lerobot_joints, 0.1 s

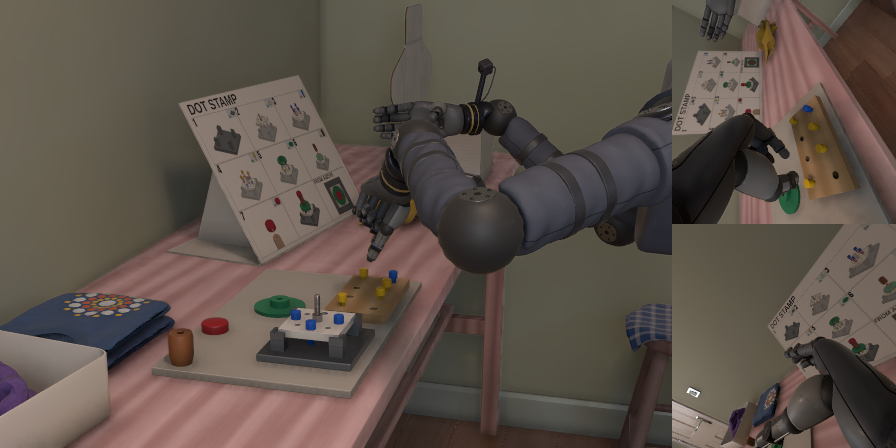R joints 25 25 10 100 -93 60 -132, 597 -226 260, 14 99 6, 99 -14 -3, 96, tips 15 -12 123, 21 106 124, 4 106 125, -13 107 122, -28 104 102. L joints 69 60 -69 124 67 -57 -13, 503 164 117, 37 13 -92, -35 94 -1, 9, tips 15 -30 125, 15 -64 126, 7 -43 74, -10 -40 66, -22 -39 60. Torso joints 681. Base. Camera -49 1543 562, 39 -88 -26, -91 -41 0
{"right_j1.pos": 25.0, "right_j2.pos": 25.0, "right_j3.pos": 10.4, "right_j4.pos": 100.2, "right_j5.pos": -92.9, "right_j6.pos": 59.6, "right_j7.pos": -131.5, "right_grip.pos": 100, "right_thumb_x.pos": 14.9, "right_thumb_y.pos": -12.0, "right_thumb_z.pos": 123.1, "right_index_x.pos": 21.1, "right_index_y.pos": 105.7, "right_index_z.pos": 124.2, "right_middle_x.pos": 3.9, "right_middle_y.pos": 106.3, "right_middle_z.pos": 125.3, "right_ring_x.pos": -12.6, "right_ring_y.pos": 106.7, "right_ring_z.pos": 121.6, "right_little_x.pos": -28.1, "right_little_y.pos": 104.4, "right_little_z.pos": 102.2, "left_j1.pos": 68.9, "left_j2.pos": 60.0, "left_j3.pos": -69.3, "left_j4.pos": 123.6, "left_j5.pos": 67.2, "left_j6.pos": -56.8, "left_j7.pos": -12.7, "left_grip.pos": 9, "left_thumb_x.pos": 15.0, "left_thumb_y.pos": -29.7, "left_thumb_z.pos": 124.6, "left_index_x.pos": 15.3, "left_index_y.pos": -63.9, "left_index_z.pos": 125.5, "left_middle_x.pos": 6.7, "left_middle_y.pos": -43.2, "left_middle_z.pos": 74.3, "left_ring_x.pos": -10.1, "left_ring_y.pos": -40.2, "left_ring_z.pos": 65.8, "left_little_x.pos": -21.6, "left_little_y.pos": -39.0, "left_little_z.pos": 59.8, "t1.pos": 680.9, "forward.pos": 0.0, "left.pos": 0.0, "turn_left.pos": 0.0}

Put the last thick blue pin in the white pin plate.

{"right_j1.pos": 24.9, "right_j2.pos": 25.0, "right_j3.pos": 10.4, "right_j4.pos": 100.2, "right_j5.pos": -92.8, "right_j6.pos": 59.6, "right_j7.pos": -131.7, "right_grip.pos": 100, "right_thumb_x.pos": 14.9, "right_thumb_y.pos": -12.0, "right_thumb_z.pos": 123.1, "right_index_x.pos": 21.1, "right_index_y.pos": 105.6, "right_index_z.pos": 124.3, "right_middle_x.pos": 3.9, "right_middle_y.pos": 106.3, "right_middle_z.pos": 125.3, "right_ring_x.pos": -12.6, "right_ring_y.pos": 106.7, "right_ring_z.pos": 121.6, "right_little_x.pos": -28.1, "right_little_y.pos": 104.3, "right_little_z.pos": 102.2, "left_j1.pos": 70.1, "left_j2.pos": 52.0, "left_j3.pos": -71.7, "left_j4.pos": 120.7, "left_j5.pos": 66.4, "left_j6.pos": -57.6, "left_j7.pos": -14.3, "left_grip.pos": 9, "left_thumb_x.pos": 14.9, "left_thumb_y.pos": -29.9, "left_thumb_z.pos": 124.6, "left_index_x.pos": 15.0, "left_index_y.pos": -64.5, "left_index_z.pos": 125.4, "left_middle_x.pos": 6.6, "left_middle_y.pos": -43.3, "left_middle_z.pos": 74.4, "left_ring_x.pos": -10.2, "left_ring_y.pos": -40.1, "left_ring_z.pos": 65.3, "left_little_x.pos": -20.9, "left_little_y.pos": -39.0, "left_little_z.pos": 59.4, "t1.pos": 681.8, "forward.pos": 0.1, "left.pos": 0.0, "turn_left.pos": 0.0}
